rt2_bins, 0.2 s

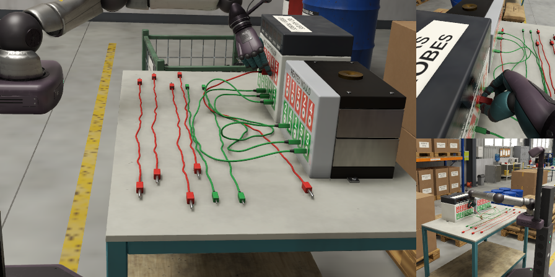R 748 124 133, 54 10 -84, -9 -98 -17, 4, tips 10 34 123, 15 60 126, 6 45 63, -10 43 56, -22 42 51. Base. Camera 357 -1601 574, 12 93 -36, 99 -11 5

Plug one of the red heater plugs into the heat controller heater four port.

0 128 128 128 128 128 128 228 129 123 129 128 133 128 128 128 129 128 127 129 128 128 128 128 128 128
